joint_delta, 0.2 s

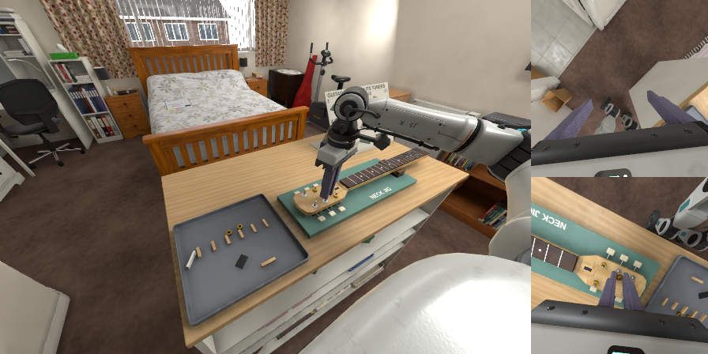R joints 80 81 -73 110 -89 98 -164, 386 -421 88, 0 0 -100, -21 98 0, 15. L joints 121 59 -103 99 -72 101 -92, 439 322 202, 0 0 -100, 74 -68 0, 128. Torso joints 368. Base. Camera 142 -46 469, 66 -42 -62, -54 -84 0

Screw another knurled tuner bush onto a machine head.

R490506495501495486480485
